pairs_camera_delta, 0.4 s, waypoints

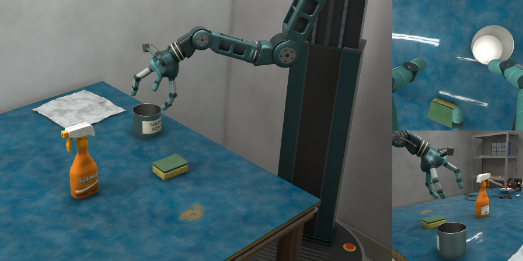R -141 -112 1997, -41 77 49, 85 13 51, 101, tips 0 -60 153, 50 29 153, -50 29 153. Camera 1056, 3 -88 -48

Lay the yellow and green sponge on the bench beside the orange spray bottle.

position x=+16 y=+74 z=-54 rotation rx=-4.0 ry=-12.0 rz=-6.7 grip=-4 thumb thumb_x=+0 thumb_y=+3 thumb_z=-1 index index_x=+0 index_y=+0 index_z=+0 middle middle_x=+0 middle_y=+0 middle_z=+0
